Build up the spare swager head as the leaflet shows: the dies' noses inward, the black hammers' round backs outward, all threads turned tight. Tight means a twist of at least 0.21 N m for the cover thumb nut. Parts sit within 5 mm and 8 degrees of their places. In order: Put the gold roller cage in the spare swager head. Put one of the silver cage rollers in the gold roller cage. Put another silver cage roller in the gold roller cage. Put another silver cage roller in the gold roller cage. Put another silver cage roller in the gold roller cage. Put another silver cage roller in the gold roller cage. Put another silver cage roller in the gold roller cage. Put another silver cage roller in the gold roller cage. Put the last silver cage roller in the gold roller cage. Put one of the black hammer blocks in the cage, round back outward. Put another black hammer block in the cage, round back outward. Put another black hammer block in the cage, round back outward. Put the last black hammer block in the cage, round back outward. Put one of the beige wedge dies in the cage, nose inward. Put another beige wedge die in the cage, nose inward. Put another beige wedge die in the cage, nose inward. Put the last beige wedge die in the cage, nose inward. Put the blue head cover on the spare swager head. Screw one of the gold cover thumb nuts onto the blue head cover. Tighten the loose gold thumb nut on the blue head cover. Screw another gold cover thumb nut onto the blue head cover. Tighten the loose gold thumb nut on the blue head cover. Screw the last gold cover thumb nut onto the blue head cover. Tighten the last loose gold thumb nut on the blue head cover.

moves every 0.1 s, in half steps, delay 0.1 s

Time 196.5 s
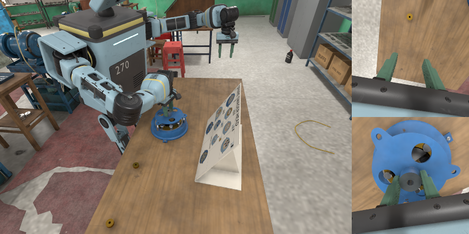C538 R475663461500600500447500415039e445601391 L558611520500600500401500512050e519574583

R492500500
R492502498
R496504500
R498506500
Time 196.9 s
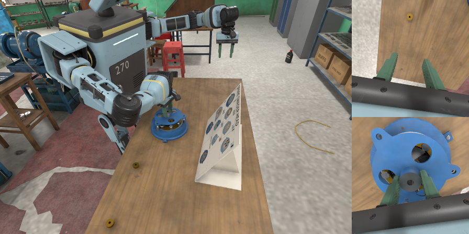C538 R474664461499600501448500414039e444602390 L558611520500600500401500512050e519574583

R500506500
R500506500
R500506500
R500506500
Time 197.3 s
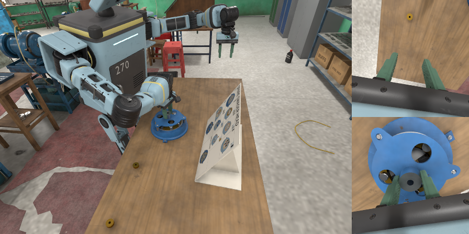C538 R474667461499600501448500414039e444603391 L558611520500600500401500512050e519574583

R500506500
R500504502
R500506502500500500515
R500502500
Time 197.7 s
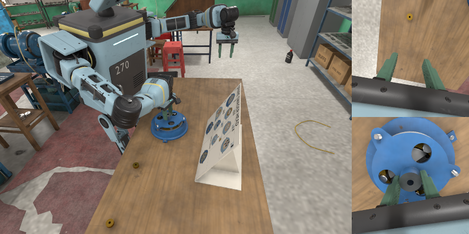C538 R474669461499600501448500414042e444604391 L558611520500600500401500512050e519574583

hold
hold
hold
hold
R500476500
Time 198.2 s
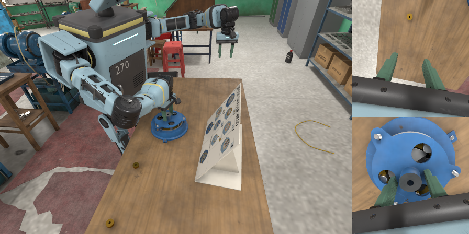C538 R474669461499600501448500414054e444604391 L558612520500600500401500512050e519574583

R498454494500496500500
R484452468500470500500
R467468440500442500492
R459482422500430500500
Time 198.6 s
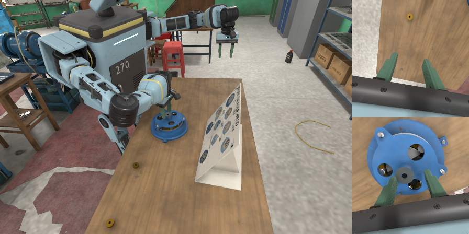C538 R471661457499600501462500408054e443600388 L558612520500600500401500512050e519574583

R457494416500428500500e445460432
R457500418498428500500
R457500418498428500500
R455500416500428500500
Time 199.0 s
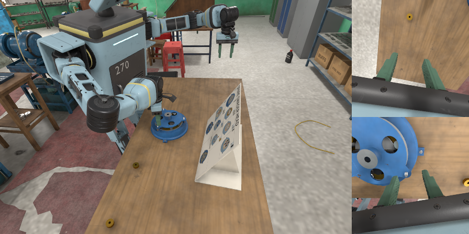C538 R462659439499600500515500401046e431592373 L558612520500600500401500512050e519574583

R457502416500428500500
R455502416498428500500
R457500418498428500500
R457500418500428502500e410466467
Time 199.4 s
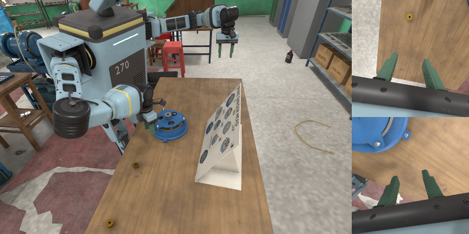C538 R452660421500600499564500423046e413586361 L558611520500600500401500512050e519574583

R457502416500428502500e408466473
R457502416500428500500
R457508420500428500500
R463524428500426500500
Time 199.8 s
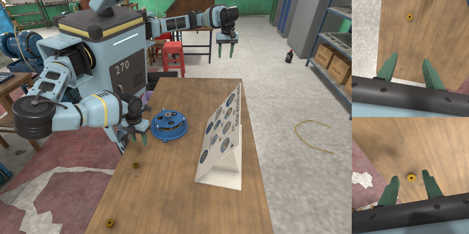C538 R442660403500600500594500467046e392579355 L558612520500600500401500512050e519574583

R469546440500428500500
R482566466500438500500
R496576488498450500500e520520502
R502564500498470500500e532518502
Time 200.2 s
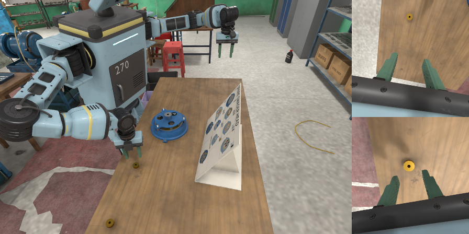C538 R437671393500600500599500516046e380580354 L558611520500600500401500512050e519574583

R502544502
R500522502
hold
hold
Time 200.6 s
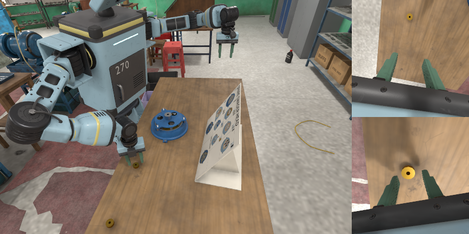C538 R437680393500600499597500524046e385584355 L558611520500600500401500512050e519574583

hold
R496522500
R492540500502500500500
R492534500
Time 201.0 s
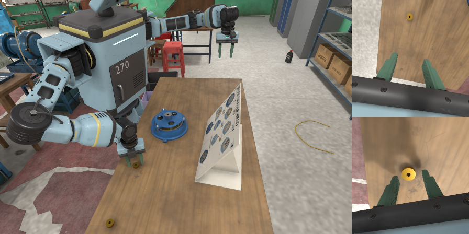C538 R436683393500600500597500524046e385584355 L558611520500600500401500512050e519574583

R498518500
hold
hold
R500500500500500500460
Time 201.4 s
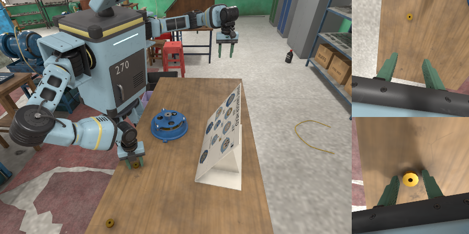C538 R436686393500600500597500524046e386587355 L558611520500600500401500512050e519574583

R500500500500500500460
R500500500500500500460
R500500500500500500469
hold
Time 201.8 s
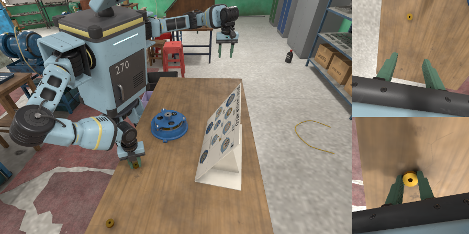C538 R436686393500600500597500524027e386587355 L558611520500600500401500512050e519574583

hold
R500482500
R500460498
R500430498
R500408502500498500500
